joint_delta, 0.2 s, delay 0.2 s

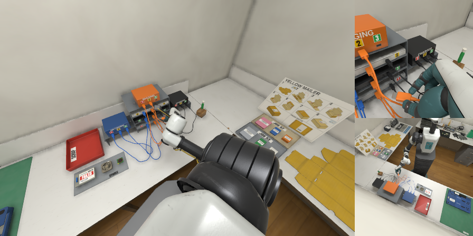R joints -15 26 129 -15 -79 98, 394 -383 219, 56 9 -82, 27 -96 7, 6, tips 18 31 124, 16 59 126, 7 45 63, -10 43 56, -22 42 51. Torso joints 448. Base. Head -50 48. Camera 40 -65 748, 43 -51 -75, -77 -64 0

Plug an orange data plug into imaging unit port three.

R636422420412430532494t501511497i502489496m500500500r500499500l501499500 B500500500 E501500
